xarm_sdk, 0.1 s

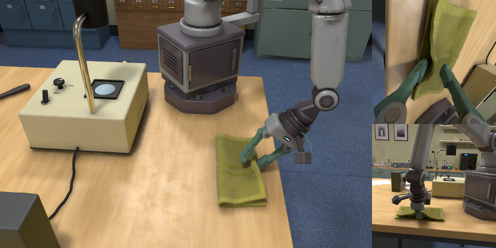R 347 -84 35, -31 -48 -82, -46 -68 57, 27. Camera 745 -511 578, -67 41 -61, 52 85 0
arm.set_servo_cartesian([347.0, -83.7, 34.7, 145.0, -0.7, -33.6])
arm.set_gripper_position(228)

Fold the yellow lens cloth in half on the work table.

arm.set_servo_cartesian([352.8, -74.4, 38.7, 145.5, -0.7, -33.6])
arm.set_gripper_position(271)
